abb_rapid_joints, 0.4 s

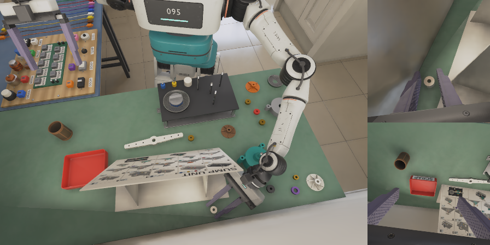R joints 151 75 -112 116 -72 91 -154, 418 -321 1124, 46 14 -88, -30 95 0, 128. L joints 80 40 -101 53 -39 34 -62, 725 240 828, 56 -54 -62, -69 -72 0, 35. Torso joints 302. Base. Camera 769 166 1572, -43 -11 -90, -18 98 -3
T_ROB_R: MoveAbsJ [151.1,74.9,-111.7,116.4,-71.6,90.6,-154.5], vmax, fine, tool0;
T_ROB_R: g_MoveTo 128.0;
T_ROB_L: MoveAbsJ [80.4,39.8,-101.0,52.7,-38.8,33.9,-61.9], vmax, fine, tool0;
T_ROB_L: g_MoveTo 34.7;
Set_torso [302.3];
Set_base [0.0,0.0,0.0];

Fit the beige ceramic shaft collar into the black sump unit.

T_ROB_L: MoveAbsJ [79.0,39.3,-100.1,51.5,-38.4,33.7,-63.2], vmax, fine, tool0;
T_ROB_L: g_MoveTo 0.0;
Set_base [0.2,0.0,0.0];
